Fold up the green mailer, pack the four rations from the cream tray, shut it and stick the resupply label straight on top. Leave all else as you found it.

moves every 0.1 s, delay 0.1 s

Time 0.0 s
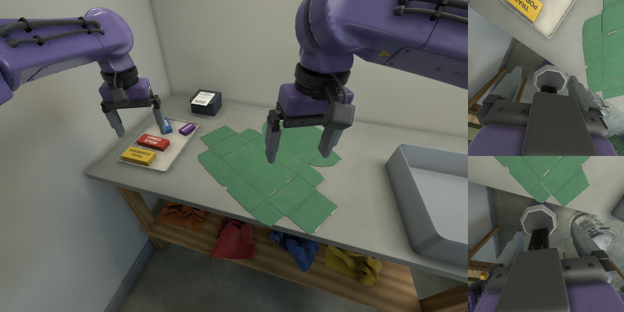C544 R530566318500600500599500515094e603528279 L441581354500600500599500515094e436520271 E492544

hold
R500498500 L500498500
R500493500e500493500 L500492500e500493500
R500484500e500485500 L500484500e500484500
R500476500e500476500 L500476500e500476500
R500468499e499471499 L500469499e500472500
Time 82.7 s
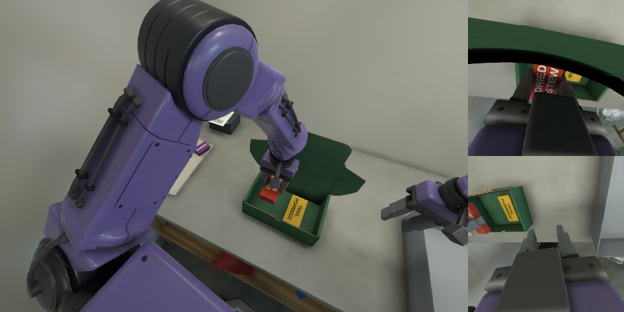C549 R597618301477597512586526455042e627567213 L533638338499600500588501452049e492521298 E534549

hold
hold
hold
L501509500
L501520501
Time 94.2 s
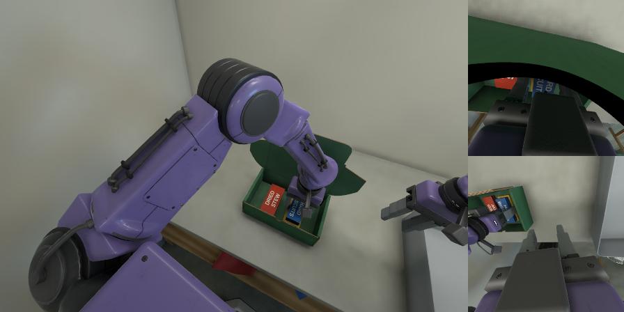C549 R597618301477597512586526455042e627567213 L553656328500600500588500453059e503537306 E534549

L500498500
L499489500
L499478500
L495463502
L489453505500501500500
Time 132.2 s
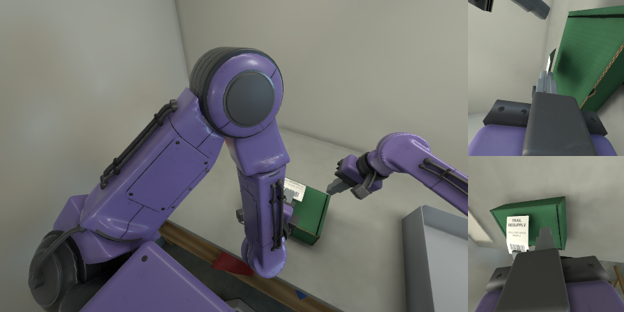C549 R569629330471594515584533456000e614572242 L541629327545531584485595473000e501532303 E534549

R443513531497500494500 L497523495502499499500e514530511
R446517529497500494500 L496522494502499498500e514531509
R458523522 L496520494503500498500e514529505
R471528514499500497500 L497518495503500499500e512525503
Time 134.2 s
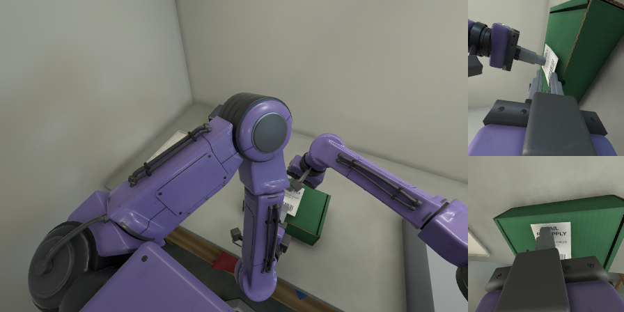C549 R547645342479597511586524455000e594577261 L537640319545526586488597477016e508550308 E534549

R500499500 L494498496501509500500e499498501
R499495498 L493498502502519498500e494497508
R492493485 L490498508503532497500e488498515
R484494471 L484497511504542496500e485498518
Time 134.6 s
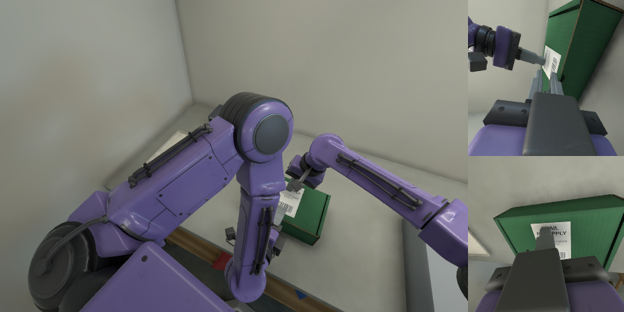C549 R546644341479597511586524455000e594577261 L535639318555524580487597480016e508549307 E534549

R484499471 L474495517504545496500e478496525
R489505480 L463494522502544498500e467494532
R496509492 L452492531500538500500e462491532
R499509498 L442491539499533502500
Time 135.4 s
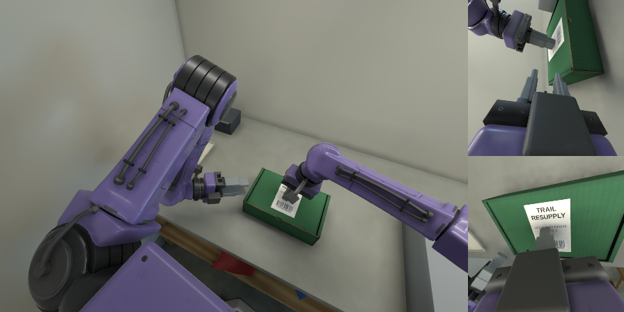C549 R542645333479597512586524455000e599575258 L507634338596521517479598497040e489545324 E534549

R492493485 L468495521499511503500
R484494471e512493491
R484499470
R490504479
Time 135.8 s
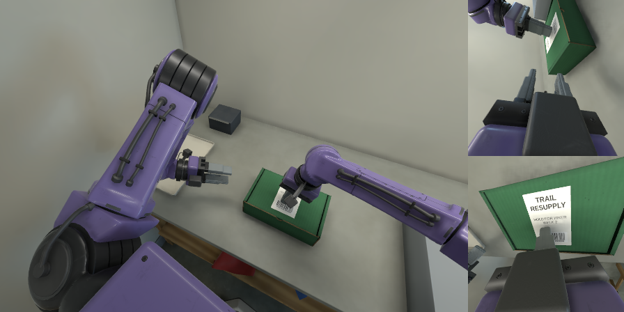C549 R540644328479597511586524455000e600573256 L497632344597524504476597498040e480545327 E534549

R496508491
R499509498
R500507500
R500503500
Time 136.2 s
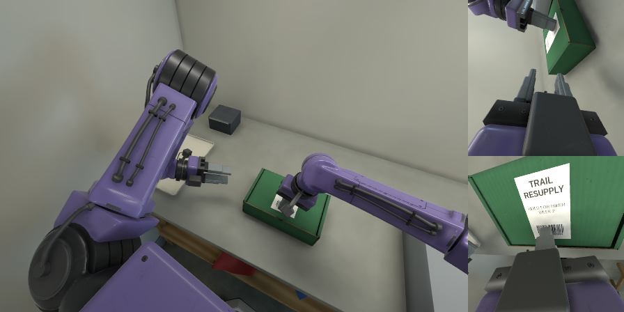C549 R538646325479597511586524455000e602574255 L497633345597524504476597499040e480545328 E534549

R500496500
R501487499
R508474496e507487494
R518463492500500500540e514482487
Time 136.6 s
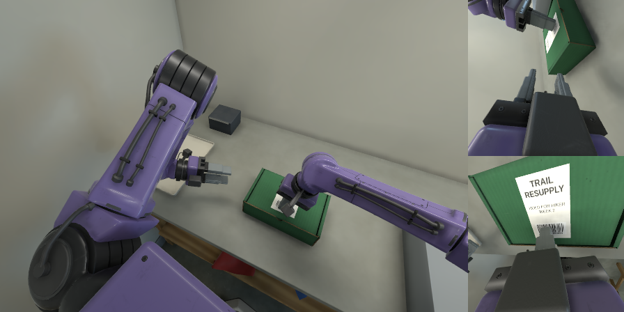C549 R538644324479597511586524455000e602573255 L497633344597524504476597498040e480545328 E534549

R535461485500500499540e525480474
R550464479500500499540e532482464
R563470473499500499514e536486455
R571472470e536488449
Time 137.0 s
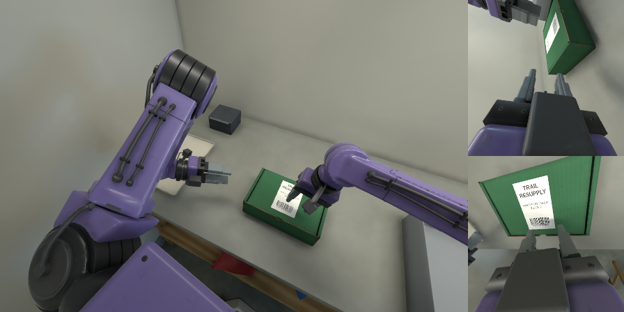C549 R549632320480597512586523455051e609567249 L497632345597524504476597499040e480545328 E534549

R574474468498500499500e533492447
R574474468498500498500e529492445
R564478471e521495455
R551483477
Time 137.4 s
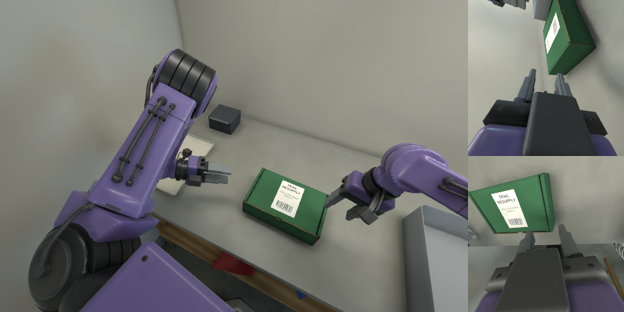C549 R572624311481598511586522454050e620564232 L497632345597524504476597499040e480544328 E534549

R532490485
R517495493
hold
hold
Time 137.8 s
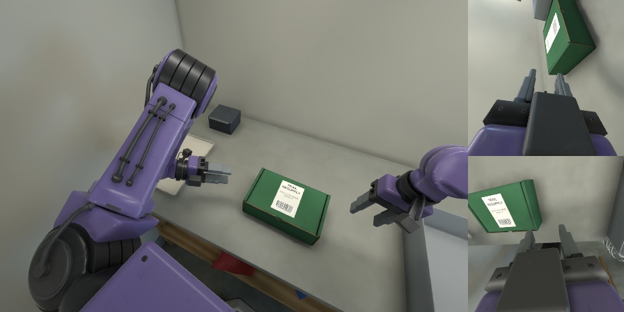C549 R583620306481598510586521454050e624563223 L497632345597524504476597499040e480545328 E534549

hold
hold
hold
hold
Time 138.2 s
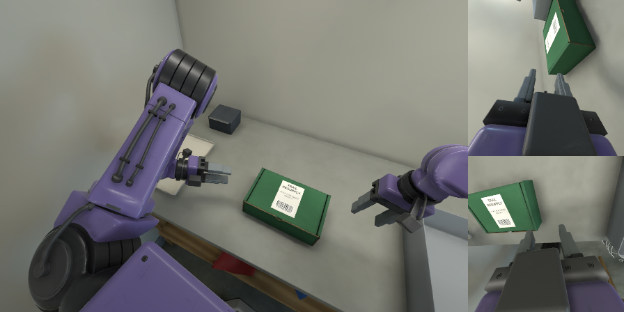C549 R583620306481598510586521454050e624563223 L497632345597524504476597499040e480545328 E534549

hold
hold
hold
hold
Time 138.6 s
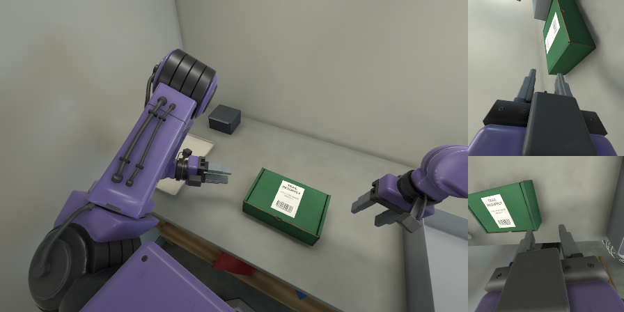C549 R583620306482598510586521454050e624563223 L497632345597524504476597499040e480545328 E534549

done
